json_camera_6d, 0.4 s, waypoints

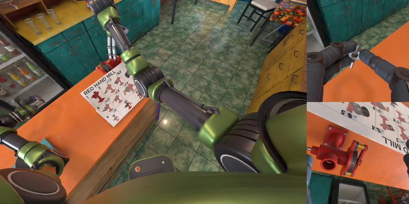R -205 -294 671, -6 59 80, -12 80 -59, 126, tips 0 -75 146, 12 74 147, -12 74 147. L -708 -23 729, -19 -62 76, 98 -11 16, 4, tips 0 10 144, 12 -9 146, -12 -14 146. Base. Camera 782, 0 -50 -87
{"right": {"position": [-0.205, -0.294, 0.671], "rotation": [0.991, 0.133, -0.020, -0.119, 0.796, -0.593], "gripper": 0.126, "thumb": [0.000, -0.075, 0.146], "index": [0.012, 0.074, 0.147], "middle": [-0.012, 0.074, 0.147]}, "left": {"position": [-0.708, -0.023, 0.729], "rotation": [0.020, -0.779, -0.626, 0.981, -0.106, 0.163], "gripper": 0.004, "thumb": [0.000, 0.010, 0.144], "index": [0.012, -0.009, 0.146], "middle": [-0.012, -0.014, 0.146]}, "base": [0.000, 0.000, 0.000]}

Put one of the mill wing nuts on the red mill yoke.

{"right": {"position": [-0.205, -0.294, 0.671], "rotation": [0.991, 0.133, -0.020, -0.119, 0.796, -0.594], "gripper": 0.126, "thumb": [0.000, -0.075, 0.146], "index": [0.012, 0.074, 0.147], "middle": [-0.012, 0.074, 0.147]}, "left": {"position": [-0.611, -0.115, 0.768], "rotation": [0.459, -0.497, -0.736, 0.884, 0.339, 0.322], "gripper": 0.000, "thumb": [0.000, -0.010, 0.134], "index": [0.012, 0.007, 0.138], "middle": [-0.012, 0.008, 0.135]}, "base": [0.000, 0.000, 0.000]}
